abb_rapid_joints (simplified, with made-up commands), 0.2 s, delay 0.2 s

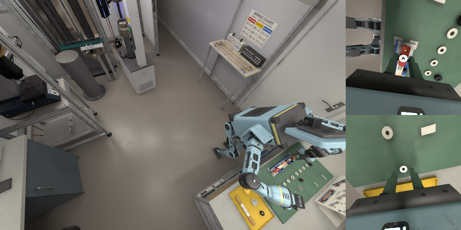R joints 127 62 -97 109 91 -87 -43, 491 -329 868, 1 -1 -100, 100 -1 1, 35. L joints 136 34 -101 131 -83 80 5, 363 105 887, 0 -2 -100, 100 0 0, 29. Torso joints 343. Base. Camera 24 -1031 1997, -42 26 -87, 46 89 5
T_ROB_R: MoveAbsJ [127.2,61.8,-97.0,109.1,90.9,-87.3,-42.5], v10, fine, tool0;
T_ROB_R: g_MoveTo 34.6;
T_ROB_L: MoveAbsJ [135.8,34.0,-100.5,130.6,-82.5,79.6,5.1], v10, fine, tool0;
T_ROB_L: g_MoveTo 29.5;
Set_torso [342.9];
Set_base [0.0,0.0,0.0];

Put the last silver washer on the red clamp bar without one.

T_ROB_R: MoveAbsJ [124.7,61.4,-97.7,108.5,89.5,-85.3,-43.2], v60, fine, tool0;
T_ROB_L: MoveAbsJ [137.5,35.9,-98.4,129.3,-79.2,81.8,2.0], v100, fine, tool0;
T_ROB_L: g_MoveTo 32.5;
